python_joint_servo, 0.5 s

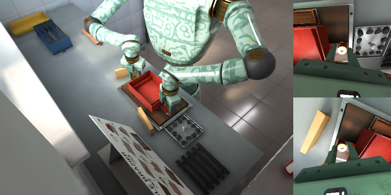R joints 65 25 -83 119 101 -121 -68, 346 -62 63, 0 -1 -100, -34 94 -1, 35. L joints 98 45 -117 118 98 -78 70, 401 195 62, 0 0 -100, 48 88 0, 35. Torso joints 309. Base. Camera 865 490 828, -46 -42 -78, -63 78 -5
right.servo_j([1.139, 0.437, -1.454, 2.077, 1.768, -2.110, -1.194])
right.gripper.move(0.035)
left.servo_j([1.708, 0.779, -2.041, 2.059, 1.717, -1.364, 1.217])
left.gripper.move(0.035)
torso.move(0.309)
base.move(0.000, 0.000, 0.000)

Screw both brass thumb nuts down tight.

right.servo_j([1.056, 0.429, -1.373, 2.082, 1.771, -2.206, -2.223])
left.servo_j([1.742, 0.764, -2.086, 2.058, 1.713, -1.325, 2.258])
